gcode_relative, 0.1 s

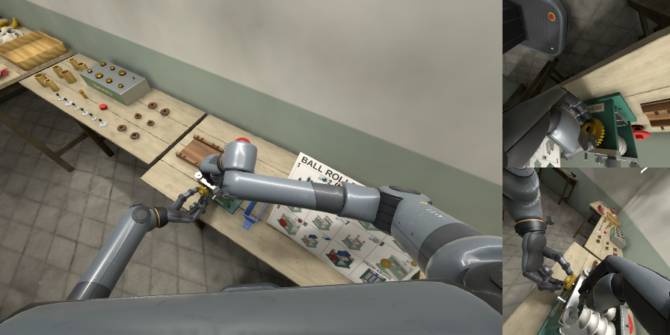R 467 97 967, 0 -1 -100, 62 79 0, 0, tips 17 42 123, 24 53 124, 6 51 124, -13 40 63. L 460 165 889, 78 -62 1, 30 39 87, 29, tips 17 -25 123, 26 -71 125, 6 -70 124, -13 -40 66. Base. Head -3 56. Camera 121 -4 1555, 56 -3 -83, -5 -100 0

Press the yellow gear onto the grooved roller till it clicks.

T1 G91 G1 X-0.1 Y0.4 Z-0.5
T1 M100 (ring) 0.0 1.0 -0.3
T2 G91 G1 X0.0 Y0.0 Z0.0 A0.0 B0.0 C0.0 S32.7
